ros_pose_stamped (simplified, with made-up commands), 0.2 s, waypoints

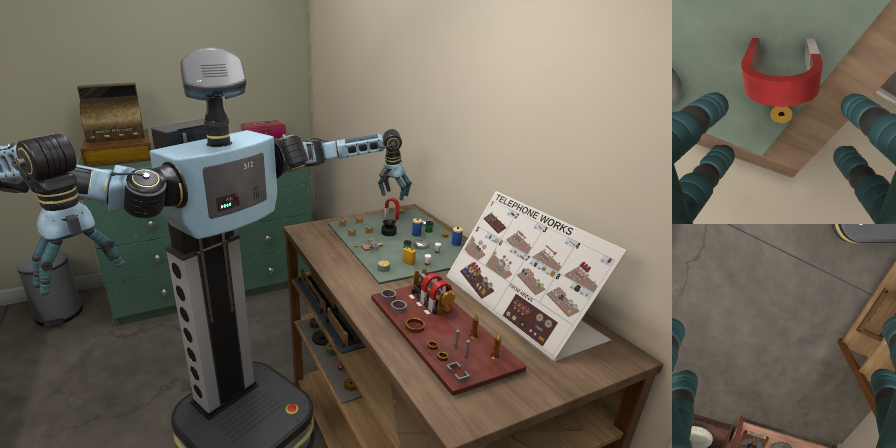R 249 -458 312, 0 1 -100, 0 100 1, 112, tips 19 -66 131, 19 66 131, -19 66 131, -19 -66 131. L 137 717 113, -1 16 -99, -100 -7 0, 65, tips 19 41 131, 19 -40 132, -19 -41 131, -19 41 131. Base. Camera 1103 -671 735, -62 67 -41, 74 68 -1
right_pose: {position: {x: 0.2488, y: -0.4583, z: 0.3120}, orientation: {x: 0.000, y: -1.000, z: -0.003, w: 0.002}}
right_gripper: {position: 0.1117}
right_thumb: {thumb_x: 0.0186, thumb_y: -0.0659, thumb_z: 0.1311}
right_index: {index_x: 0.0186, index_y: 0.0657, index_z: 0.1312}
right_middle: {middle_x: -0.0186, middle_y: 0.0657, middle_z: 0.1312}
right_ring: {ring_x: -0.0186, ring_y: -0.0657, ring_z: 0.1312}
left_pose: {position: {x: 0.1367, y: 0.7165, z: 0.1126}, orientation: {x: -0.729, y: 0.680, z: 0.060, w: 0.057}}
left_gripper: {position: 0.0649}
left_thumb: {thumb_x: 0.0187, thumb_y: 0.0408, thumb_z: 0.1311}
left_index: {index_x: 0.0186, index_y: -0.0404, index_z: 0.1315}
left_middle: {middle_x: -0.0186, middle_y: -0.0406, middle_z: 0.1314}
left_ring: {ring_x: -0.0186, ring_y: 0.0410, ring_z: 0.1312}
base: {forward: 0.0000, left: 0.0000, turn_left: 0.000}

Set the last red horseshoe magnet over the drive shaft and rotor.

right_pose: {position: {x: 0.2488, y: -0.4585, z: 0.3119}, orientation: {x: 0.000, y: -1.000, z: -0.004, w: 0.003}}
right_thumb: {thumb_x: 0.0186, thumb_y: -0.0658, thumb_z: 0.1312}
left_pose: {position: {x: 0.1373, y: 0.7166, z: 0.1113}, orientation: {x: -0.729, y: 0.680, z: 0.061, w: 0.058}}
left_gripper: {position: 0.0653}
left_thumb: {thumb_x: 0.0187, thumb_y: 0.0403, thumb_z: 0.1318}
left_index: {index_x: 0.0186, index_y: -0.0407, index_z: 0.1315}
left_middle: {middle_x: -0.0186, middle_y: -0.0409, middle_z: 0.1314}
left_ring: {ring_x: -0.0186, ring_y: 0.0413, ring_z: 0.1312}
base: {forward: 0.0001, left: -0.0001, turn_left: 0.000}
